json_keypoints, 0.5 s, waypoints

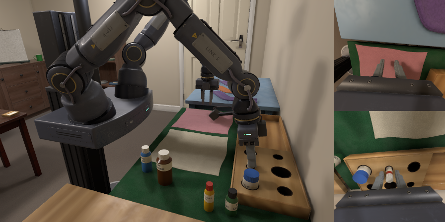R 604 -141 60, 20 0 -98, 0 100 0, 31. L 392 324 58, 0 0 -100, 100 -2 0, 28. Base. Camera 559 -694 418, -33 87 -37, 94 34 -4
{"right": {"points": [579.3, -141.0, 177.5, 603.4, -167.0, 60.0, 603.7, -115.5, 60.0]}, "left": {"points": [392.0, 323.9, 178.2, 415.9, 323.4, 58.2, 367.9, 324.2, 58.2]}, "base": [0.0, 0.0, 0.000]}

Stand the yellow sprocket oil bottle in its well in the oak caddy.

{"right": {"points": [579.3, -142.2, 189.3, 603.4, -176.7, 71.8, 603.7, -108.1, 71.7]}, "left": {"points": [391.9, 323.8, 178.3, 415.9, 323.4, 58.3, 367.9, 324.2, 58.3]}, "base": [-0.1, -0.1, 0.000]}
